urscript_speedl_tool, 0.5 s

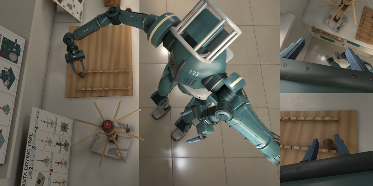R -354 1531 724, 19 76 -62, -95 0 -30, 43. L 209 1140 278, -52 85 -9, -15 1 99, 110. Base. Camera 1614, 1 94 35, 100 -1 0

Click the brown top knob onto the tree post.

speedl(in_tool([-0.054, -0.002, 0.064, 0.00, 0.00, 0.00]), a=5) # right
rq_move(156) # right
speedl(in_tool([0.000, 0.000, 0.000, 0.00, 0.00, 0.00]), a=5) # left
rq_move(0) # left
set_base([0.000, 0.000, 0.000])
